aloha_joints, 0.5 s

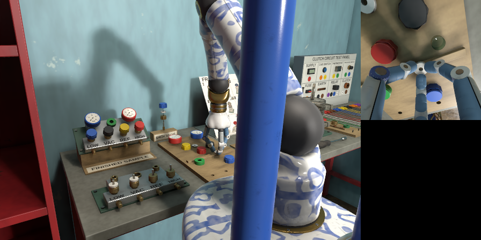R joints -13 40 -30 107 29 41 98, 506 -83 23, 0 -1 -100, -66 -75 1, 15, tips 0 -16 146, 13 7 145, -13 8 147. Torso joints 514. Base. Camera -306 328 407, 91 -30 -29, -31 -95 -1
[-0.234, 0.703, -0.532, 1.860, 0.504, 0.715, 1.705, 0.11, 0.000, -0.016, 0.146, 0.013, 0.007, 0.145, -0.013, 0.008, 0.147, 0.514, 0.000, 0.000, 0.000]

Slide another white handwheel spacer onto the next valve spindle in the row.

[-0.288, 0.646, -0.561, 1.891, 0.477, 0.741, 1.747, 0.00, 0.000, -0.009, 0.143, 0.007, 0.004, 0.142, -0.004, 0.002, 0.142, 0.513, 0.000, 0.000, 0.000]
